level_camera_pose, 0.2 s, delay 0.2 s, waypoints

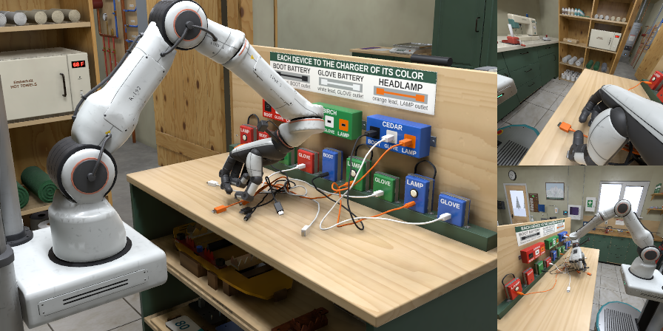R -56 539 1443, -38 89 -23, -58 -4 81, 9, tips 24 42 153, 26 84 153, 9 61 103, -14 57 92, -30 56 83. Base. Camera 570, -1 30 95, 100 2 0
R486635611462589477442496581009t500500500i500500500m500500500r500500500l500500500 B500500500

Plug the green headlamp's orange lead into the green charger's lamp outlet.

R485635612462590477442497581012t500500502i498507503m500500503r500500502l501500502
